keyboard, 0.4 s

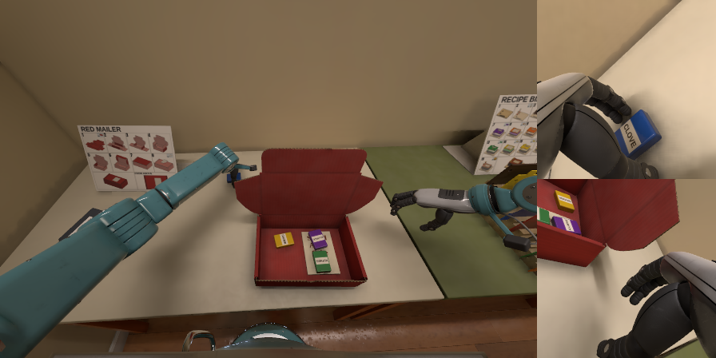R 381 449 260, -5 100 4, -77 -7 64, 59, tips 15 10 124, 21 84 125, 4 84 125. L -138 552 509, -4 100 0, 17 1 -98, 69, tips 15 -5 124, 21 -89 126, 4 -88 125. Base. Head 0 48. Camera 567, 0 74 67, 100 0 0

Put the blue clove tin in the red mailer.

L> x27 thumb 0 -14 0 index 0 14 0 middle 0 16 0
